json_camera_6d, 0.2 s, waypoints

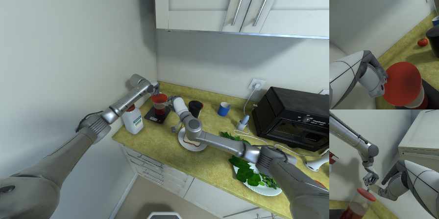R 29 -43 681, -35 -15 93, -20 -95 -23, 6, tips 16 34 134, 17 66 135, 7 47 80, -11 43 71. L -56 -121 858, 15 58 80, -55 72 -42, 0, tips 22 -48 87, 18 -54 135, 6 -47 81, -11 -43 72. Base. Head 0 41. Camera 655, 0 -75 -66
{"right": {"position": [0.029, -0.043, 0.681], "rotation": [-0.916, 0.270, -0.298, -0.204, -0.951, -0.233], "gripper": 0.006, "thumb": [0.016, 0.034, 0.134], "index": [0.017, 0.066, 0.135], "middle": [0.007, 0.047, 0.080], "ring": [-0.011, 0.043, 0.071]}, "left": {"position": [-0.056, -0.121, 0.858], "rotation": [0.825, 0.377, -0.420, -0.545, 0.725, -0.421], "gripper": 0.000, "thumb": [0.022, -0.048, 0.087], "index": [0.018, -0.054, 0.135], "middle": [0.006, -0.047, 0.081], "ring": [-0.011, -0.043, 0.072]}, "base": [0.000, 0.000, 0.000], "head": [0.001, 0.721]}

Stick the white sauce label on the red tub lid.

{"right": {"position": [0.029, -0.043, 0.682], "rotation": [-0.916, 0.269, -0.298, -0.204, -0.951, -0.233], "gripper": 0.007, "thumb": [0.016, 0.034, 0.134], "index": [0.017, 0.066, 0.135], "middle": [0.007, 0.047, 0.080], "ring": [-0.011, 0.044, 0.071]}, "left": {"position": [-0.056, -0.118, 0.860], "rotation": [0.825, 0.377, -0.421, -0.546, 0.722, -0.425], "gripper": 0.000, "thumb": [0.023, -0.048, 0.086], "index": [0.018, -0.052, 0.134], "middle": [0.006, -0.047, 0.081], "ring": [-0.011, -0.043, 0.071]}, "base": [0.000, 0.000, 0.000], "head": [0.002, 0.721]}
